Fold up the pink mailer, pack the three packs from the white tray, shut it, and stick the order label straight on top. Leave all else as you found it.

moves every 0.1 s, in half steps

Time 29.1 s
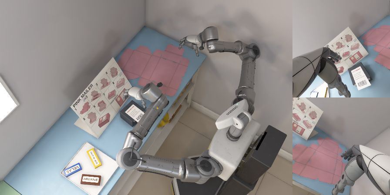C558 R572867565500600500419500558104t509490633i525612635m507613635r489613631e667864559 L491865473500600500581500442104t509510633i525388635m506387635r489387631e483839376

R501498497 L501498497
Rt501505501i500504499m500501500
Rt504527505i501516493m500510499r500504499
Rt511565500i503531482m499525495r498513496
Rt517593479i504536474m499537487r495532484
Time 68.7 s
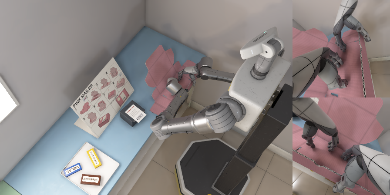C558 R574928548500598481417511555092t510497634i524606635m507605634r489606631e677877514 L550930533500600501496501400050t513482633i525415635m506418635r489416631e525857426

Rt500500501m499503503 Lt500498500
Rm498504503r500502501 Li500505500
Rt500501501 L498514494497496499500t500498501
Rt500502500m498505502 L490496488497484499500
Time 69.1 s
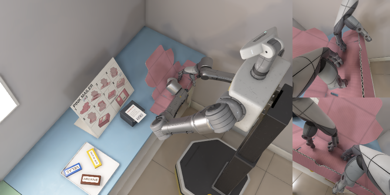C558 R574928548499598481417510555094t509495634i524606635m507604635r489608632e677877514 L550930532500600501498501400049t513481634i525415636m507417635r489416631e525857426

Rm498506502 L480474480498470501500t500498501i499506500
R505524497m498507502r500500499 L476458478500464500500
Rm498508502 L474456471502462499500t500501500i500498500
Rt500502500 L472468461505462497500
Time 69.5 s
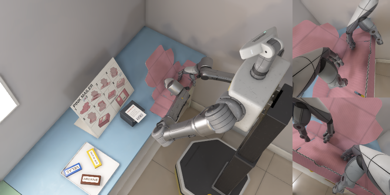C558 R574928548499598481417509555093t510495634i524606635m507604635r489607631e678877513 L545922527501600501523501403047t513481634i525419636m507416635r489416631e528861418

Rm498509502 L471480452508464495500t500502500i500497500
Rm497510502 L471488448508464495500e521520434
L471490448507464493500i500499500
Rm497511502 L471490448507464493500
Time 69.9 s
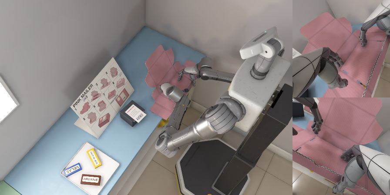C558 R574928548498598481417509555093t510496633i524606635m506604635r489607631e678877513 L540920516505599508547505412049t513482634i525417636m507416635r489416631e532865405

L472490446507464493500
Rm498512502 L472490446508464495500
Rm498512501 L472490446508464495500
Rm498513501 L471490448507464493500e532512446
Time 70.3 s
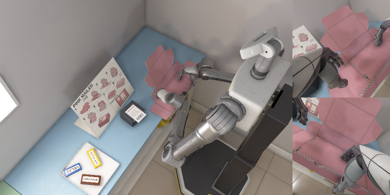C558 R574928548498598481417509555093t510496633i524606635m506604636r489607631e678877513 L534917505507598516568507427049t513482634i525417636m507416635r489416631e540869392

Rt500501501 L470490450509464492500e530510452
Rm498513501 L460496461508466495500
Rm498514500 L450504478507470496500
L440514510505482497500
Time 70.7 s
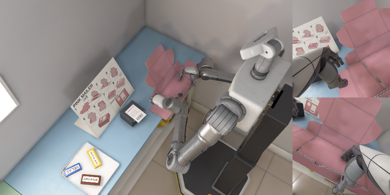C558 R574928548498598481417509555095t509495634i524606635m506606636r489607631e678877513 L525917499507597524583507445049t513482634i525417636m507416635r489416631e546871385

L436522537502492499500
Rm498514500 L441524553e473494554
L458522556e478494557
L491514551e493500552
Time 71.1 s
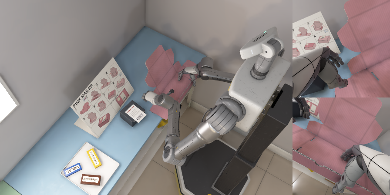C558 R574928548499598481417509555094t509495634i524606635m507605636r489607631e678877513 L515921509507597524584507446049t513482634i525417636m507416635r489416631e541870394

Rt500503500m497515500 L518504543500500500500
L535500520498500501500
Rm497516499 L538500499
L538500485497500502500
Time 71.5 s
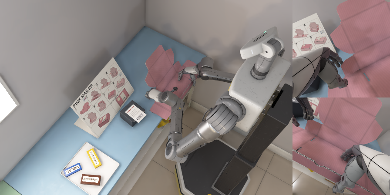C558 R574928548498598481417509555093t510496634i524606635m506605635r489607631e678877513 L521921511507597523584507446050t513482634i525416636m507416635r489416631e544872398

Rt500501500 L541500485497500502500
Rm497516499 L552500495497500502500
Rm498517499 L562502507495500503500e530512514
Rt500501500 L561500524495500503500i500502499e528512532
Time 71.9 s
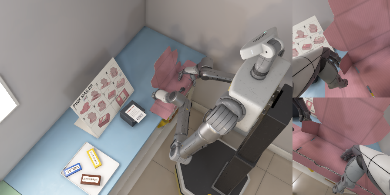C558 R574928548499598481417509555094t510496633i524606635m506606635r489607631e678877513 L532921511504598521584508446050t513482634i525415636m507416635r489416631e550874398

Rm498517500 L556502538496498505500e531512544
L546506549506494513500e542512546
Rt500501501 L534510556514490522500e550512544
L520514561520488527500e547510546
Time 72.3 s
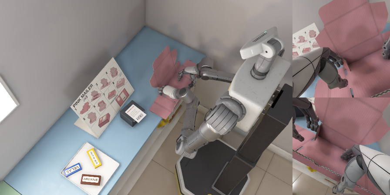C558 R574928548498598481417509555096t510495634i524606635m506609635r489607631e678877513 L541922521492596526585520452049t513482634i524417635m507416635r489416631e559877407

Rt500501501 L507514562523488528500i501501501e534504549
Rm498513500 L493512555519490526500i501500501e519498547
Rm499508500r500499500 L485512543516492521500
Rt500507501i500497501m500498501r500495500 L486508523
